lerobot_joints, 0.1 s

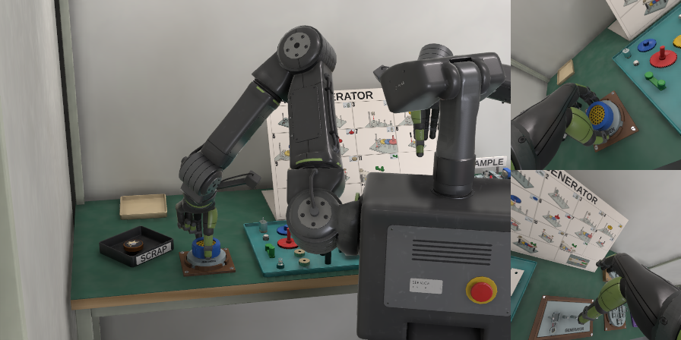R joints 114 9 -81 90 -103 96 -102, 477 46 996, 0 0 -100, 100 0 0, 96, tips 15 -12 123, 21 106 124, 4 106 125, -13 107 122, -28 104 102. L joints 141 5 108 137 104 58 51, 263 471 823, 0 -1 -100, -94 -34 0, 61, tips 15 -9 124, 23 -85 125, 6 -85 125, -10 -40 66, -21 -39 60. Torso joints 232. Base. Camera -1287 89 1571, 92 16 -34, 17 -98 -1
{"right_j1.pos": 114.3, "right_j2.pos": 9.5, "right_j3.pos": -81.3, "right_j4.pos": 89.5, "right_j5.pos": -102.6, "right_j6.pos": 96.3, "right_j7.pos": -101.6, "right_grip.pos": 100, "right_thumb_x.pos": 14.9, "right_thumb_y.pos": -12.0, "right_thumb_z.pos": 123.1, "right_index_x.pos": 21.1, "right_index_y.pos": 105.6, "right_index_z.pos": 124.2, "right_middle_x.pos": 3.9, "right_middle_y.pos": 106.3, "right_middle_z.pos": 125.3, "right_ring_x.pos": -12.5, "right_ring_y.pos": 106.7, "right_ring_z.pos": 121.6, "right_little_x.pos": -28.1, "right_little_y.pos": 104.4, "right_little_z.pos": 102.2, "left_j1.pos": 140.7, "left_j2.pos": 4.6, "left_j3.pos": 108.5, "left_j4.pos": 137.2, "left_j5.pos": 104.2, "left_j6.pos": 58.3, "left_j7.pos": 51.4, "left_grip.pos": 64, "left_thumb_x.pos": 15.0, "left_thumb_y.pos": -8.6, "left_thumb_z.pos": 124.5, "left_index_x.pos": 23.5, "left_index_y.pos": -85.0, "left_index_z.pos": 125.4, "left_middle_x.pos": 6.0, "left_middle_y.pos": -85.0, "left_middle_z.pos": 125.2, "left_ring_x.pos": -9.9, "left_ring_y.pos": -40.2, "left_ring_z.pos": 66.0, "left_little_x.pos": -21.0, "left_little_y.pos": -38.7, "left_little_z.pos": 59.8, "t1.pos": 232.1, "forward.pos": 0.0, "left.pos": 0.0, "turn_left.pos": 0.0}

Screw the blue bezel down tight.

{"right_j1.pos": 114.3, "right_j2.pos": 9.4, "right_j3.pos": -81.3, "right_j4.pos": 89.6, "right_j5.pos": -102.6, "right_j6.pos": 96.3, "right_j7.pos": -101.5, "right_grip.pos": 100, "right_thumb_x.pos": 14.9, "right_thumb_y.pos": -12.0, "right_thumb_z.pos": 123.1, "right_index_x.pos": 21.1, "right_index_y.pos": 105.6, "right_index_z.pos": 124.2, "right_middle_x.pos": 3.9, "right_middle_y.pos": 106.3, "right_middle_z.pos": 125.3, "right_ring_x.pos": -12.6, "right_ring_y.pos": 106.7, "right_ring_z.pos": 121.6, "right_little_x.pos": -28.2, "right_little_y.pos": 104.3, "right_little_z.pos": 102.2, "left_j1.pos": 142.1, "left_j2.pos": -3.5, "left_j3.pos": 115.8, "left_j4.pos": 142.4, "left_j5.pos": 120.4, "left_j6.pos": 40.1, "left_j7.pos": 67.4, "left_grip.pos": 64, "left_thumb_x.pos": 15.0, "left_thumb_y.pos": -8.2, "left_thumb_z.pos": 124.5, "left_index_x.pos": 23.3, "left_index_y.pos": -85.5, "left_index_z.pos": 125.4, "left_middle_x.pos": 5.9, "left_middle_y.pos": -84.3, "left_middle_z.pos": 125.3, "left_ring_x.pos": -9.9, "left_ring_y.pos": -40.2, "left_ring_z.pos": 65.9, "left_little_x.pos": -20.7, "left_little_y.pos": -38.6, "left_little_z.pos": 59.8, "t1.pos": 232.3, "forward.pos": 0.0, "left.pos": 0.0, "turn_left.pos": 0.0}
